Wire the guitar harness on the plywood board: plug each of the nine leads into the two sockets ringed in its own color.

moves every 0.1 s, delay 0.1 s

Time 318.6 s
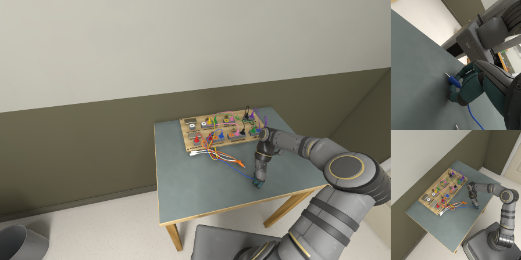C546 R563664332487599503476500403005t515526591i515549592m505538553e583577291

Rt499494500i498513499m500500505
Ri498513499m500500505
Ri499506499m500500505
R500498500i500499500m500500504
R499493500m500499504
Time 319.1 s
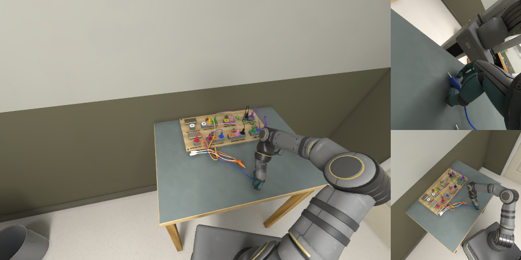C546 R563664332487599503476500403018t514519591i514563591m505537559e583577291

R495487501i500497501
R487481503
R480480505
R476483506
R478488505
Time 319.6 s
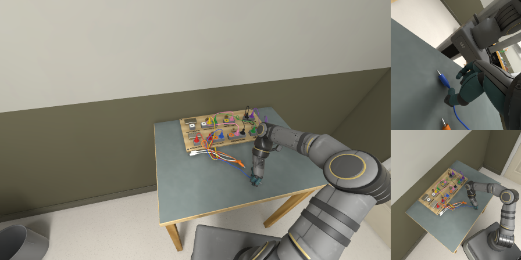C546 R560658333487599503476500403016t514519591i514560592m505536562e581575290

R483492504500499500500
R490496503
hold
hold
hold
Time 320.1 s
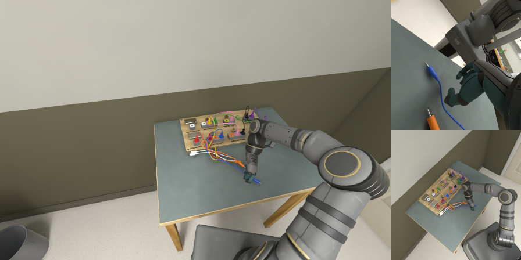C546 R553655335487599503477500403016t514519591i514560592m505536562e578574292

R498494502498503500500
R494486504496507500500
R487475509492514499500
R482467513489520499500
R477463518485527499500
R475464520482532499500
